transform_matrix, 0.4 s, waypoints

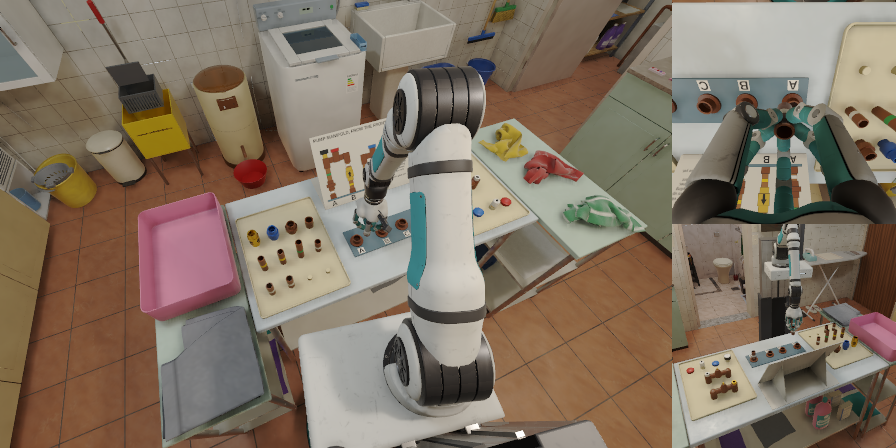R 542 -54 151, 0 0 -100, 69 73 0, 19, tips 0 -17 146, 17 -5 146, 11 14 147, -11 14 146, -16 -5 146. Base. Camera 13 172 978, 56 -12 -82, -20 -98 0
matrix: -0.725 0.688 -0.001 0.542 0.688 0.725 0.005 -0.054 0.004 0.003 -1.000 0.151; gripper: 0.019; thumb: 0.000 -0.017 0.146; index: 0.017 -0.005 0.146; middle: 0.011 0.014 0.147; ring: -0.011 0.014 0.146; little: -0.016 -0.005 0.146
base: 0.000 0.000 0.000

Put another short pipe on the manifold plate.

matrix: -0.725 0.689 0.000 0.598 0.689 0.725 0.000 -0.204 0.000 0.000 -1.000 0.150; gripper: 0.004; thumb: 0.000 -0.004 0.139; index: -0.005 0.002 0.133; middle: -0.003 -0.004 0.133; ring: 0.003 -0.002 0.134; little: 0.005 0.002 0.134
